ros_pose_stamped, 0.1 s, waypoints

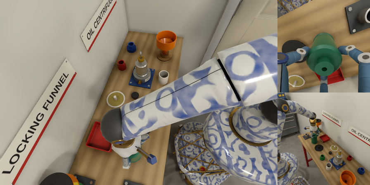R 532 64 110, 0 0 -100, 93 37 0, 68, tips 0 -42 146, 38 22 146, -35 21 146. Base. Camera 474 164 665, 3 -51 -86, -100 4 -6
pose: {position: {x: 0.5318, y: 0.0643, z: 0.1100}, orientation: {x: 0.560, y: 0.828, z: 0.001, w: 0.002}}
gripper: {position: 0.0683}
thumb: {thumb_x: 0.0000, thumb_y: -0.0415, thumb_z: 0.1457}
index: {index_x: 0.0379, index_y: 0.0218, index_z: 0.1460}
middle: {middle_x: -0.0354, middle_y: 0.0210, middle_z: 0.1457}
base: {forward: 0.0000, left: 0.0000, turn_left: 0.000}

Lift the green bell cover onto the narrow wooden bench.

pose: {position: {x: 0.5305, y: 0.0636, z: 0.1062}, orientation: {x: 0.560, y: 0.828, z: 0.001, w: 0.003}}
gripper: {position: 0.0548}
thumb: {thumb_x: 0.0000, thumb_y: -0.0375, thumb_z: 0.1452}
index: {index_x: 0.0319, index_y: 0.0179, index_z: 0.1454}
middle: {middle_x: -0.0300, middle_y: 0.0180, middle_z: 0.1452}
base: {forward: 0.0003, left: 0.0006, turn_left: -0.001}
